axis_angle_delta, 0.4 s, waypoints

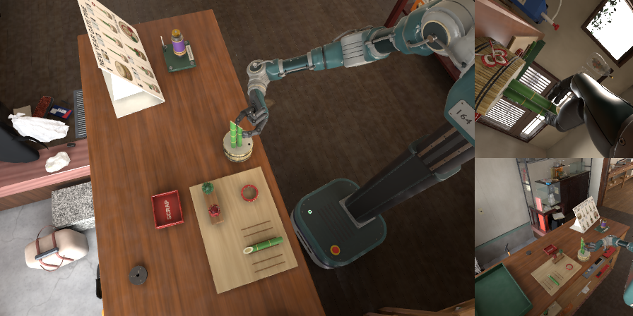R 413 -369 155, 96 29 0, -29 96 1, 25, tips 15 27 124, 24 67 126, 6 67 125, -10 40 64, -22 40 58. Base. Camera 655 35 968, -21 -36 -91, -88 48 1

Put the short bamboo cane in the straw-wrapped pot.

position: -1.3 -0.4 0.0; gripper: 2.5; thumb: 0.0 0.0 0.0; index: 0.0 0.0 0.0; middle: 0.0 -0.1 0.0; ring: 0.0 0.0 0.2; little: 0.1 0.0 0.2
